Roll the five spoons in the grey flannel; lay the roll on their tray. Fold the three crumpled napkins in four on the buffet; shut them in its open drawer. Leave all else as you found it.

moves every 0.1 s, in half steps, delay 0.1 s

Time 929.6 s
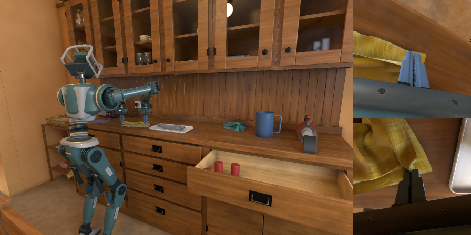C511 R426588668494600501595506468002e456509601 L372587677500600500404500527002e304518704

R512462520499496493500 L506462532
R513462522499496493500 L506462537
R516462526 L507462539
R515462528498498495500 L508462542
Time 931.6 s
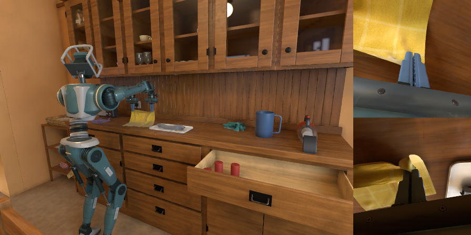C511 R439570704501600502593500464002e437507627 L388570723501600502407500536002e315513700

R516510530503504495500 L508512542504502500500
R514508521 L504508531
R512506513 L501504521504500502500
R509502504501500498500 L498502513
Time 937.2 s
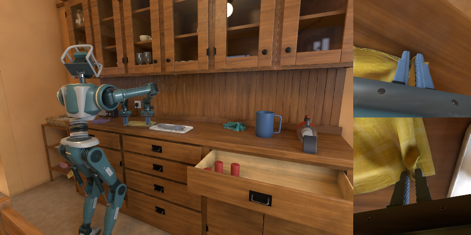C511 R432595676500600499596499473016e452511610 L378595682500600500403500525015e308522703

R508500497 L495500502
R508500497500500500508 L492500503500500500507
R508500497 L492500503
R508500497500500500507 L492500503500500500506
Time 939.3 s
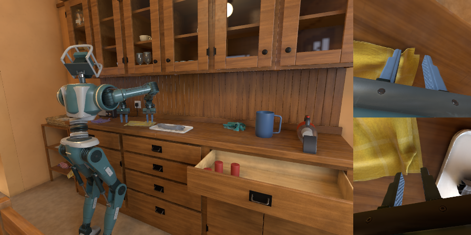C511 R436589674500600500600500491030e454509606 L374589683500600500403500525038e303519704

R498500499500462500500
R498500499500462500500 L502498501
R500498500500462500500 L502498501
R500498500500462500500e499498502
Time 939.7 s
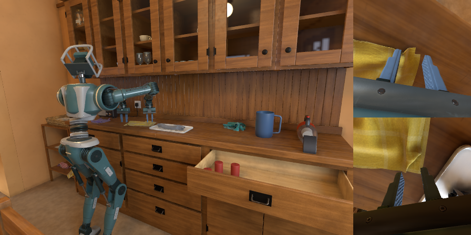C511 R436589674500600500598500519030e454510605 L375588683500600500403500525038e304519704

R500500500500462500500
R498500499500460500500 L502498501
R498498499500462500500
R501498498500462500500
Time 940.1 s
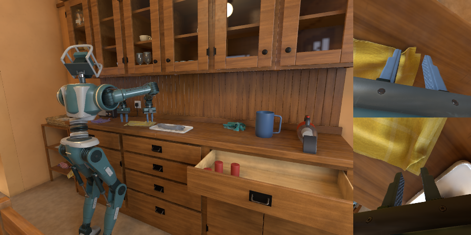C511 R436588674500600500589500546030e454510605 L375588683500600500403500525038e304519704

R500500500500462500500
R498500499500462500500 L501498498
R498498499500460500500 L503498499
R500498500500460500500 L502498501
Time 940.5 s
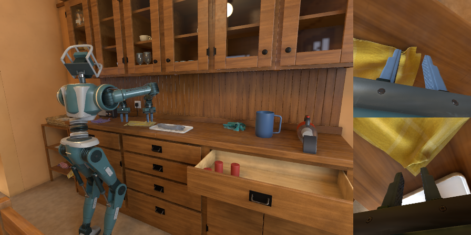C511 R436588674500600500572500570030e454511605 L375588683500600500403500525038e304519704

R500500500500462500500e499498502
R500500500500462500500
R498498499500462500500 L502498501
R498498499500464500500
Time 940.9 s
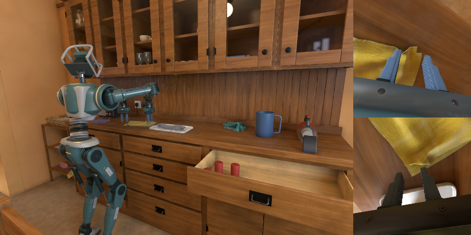C511 R435588674500600500548500588030e454511605 L376588684500600500403500525038e304519704

R500500500500478500500
hold
hold
hold
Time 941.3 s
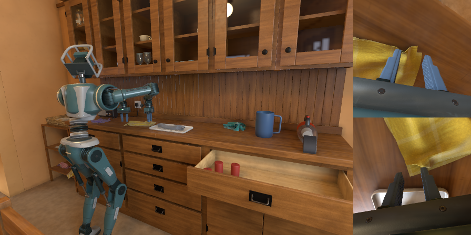C511 R435588674500600500532500595030e454511605 L376587684500600500403500525038e305519704

R501500498500484500500
R499500497500468500500 L501500498
R498500499500462500500 L503500499
R500500500500462500500
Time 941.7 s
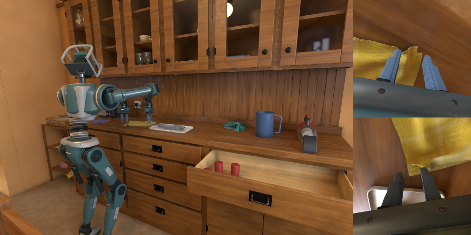C511 R435588674500600500518500598030e455511604 L376587683500600500403500525038e305519704

R500502500500462500500
R498502499500462500500
R498502499500462500500e499500502 L502500501
R498502499500462500500 Le505494498
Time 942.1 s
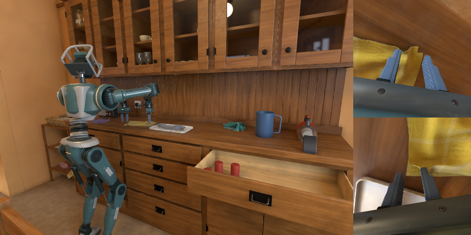C511 R435588674500600500489500599030e455512604 L376587683500600500403500525038e305519704

R499502502500462500500
R499500502500462500500 L502500501
R498502499500462500500
R498502499500462500500
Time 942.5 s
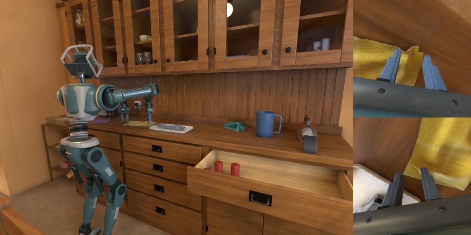C511 R435588674500600500461500592030e455513604 L376587684500600500403500525038e305518704

R498502499500460500500
R500502500500462500500 L502500501
R500502500500462500500e500500500
R500502500500462500500
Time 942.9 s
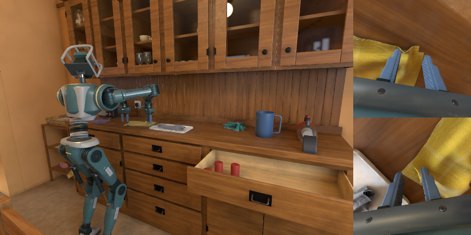C511 R434589674500600500436500577030e455514604 L377587684500600500403500525038e305518704

R497500501500462500500 L501500498
R497502501500462500500 L503500499
R498502499500460500500
R500502500500462500500
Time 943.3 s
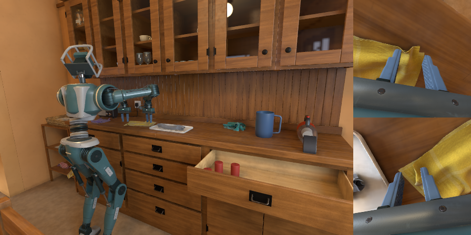C511 R434589674500600500416500555030e455514604 L377587684500600500403500525038e306518704

R500502500500464500500
R500502500500468500500
R498502499500476500500e499496502 L502500501
R498500499500484500500
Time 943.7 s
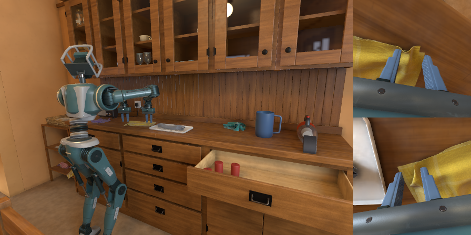C511 R434589674500600500405500532030e455515604 L377587684500600500403500525038e306518704

hold
hold
hold
R501500503500504500532
R500502504500510500500
